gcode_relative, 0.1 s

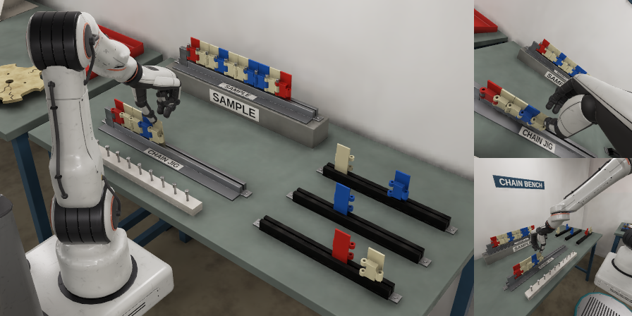R 525 289 132, 9 1 -100, 100 0 9, 19, tips 21 46 176, 34 86 178, 9 87 178, -14 58 84, -31 56 76. Base. Camera -471 -874 1097, 60 53 -60, 65 -76 -2

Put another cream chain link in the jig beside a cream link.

G91 G1 X0.6 Y-16.7 Z5.1 A0.1 B0.2 C0.0 S21.2
M100 (ring) 0.0 -1.0 0.3
